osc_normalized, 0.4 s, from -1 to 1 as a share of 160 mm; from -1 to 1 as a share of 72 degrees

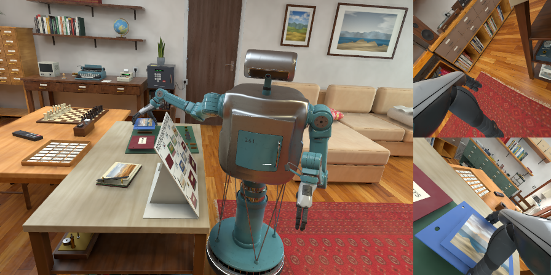R -144 -729 852, 0 -1 -100, 40 -92 1, 96, tips 15 -24 116, 21 118 117, 4 117 119. L 368 195 760, -17 0 -99, -99 0 17, 96, tips 15 12 123, 21 -106 124, 4 -106 125. Base. Camera 1286 27 1388, -91 -22 -36, -26 96 6

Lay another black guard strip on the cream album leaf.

[-0.001, -0.001, -0.162, 0.000, 0.000, 0.000, -1.00, 0.000, 0.000, 0.000, 0.000, 0.000, 0.000, 0.000, 0.000, 0.000, 0.000, 0.000, 0.000, 0.000, 0.000, 0.000, -1.00, 0.000, 0.000, 0.000, 0.000, 0.000, 0.000, 0.000, 0.000, 0.000, 0.000, 0.000, 0.000]
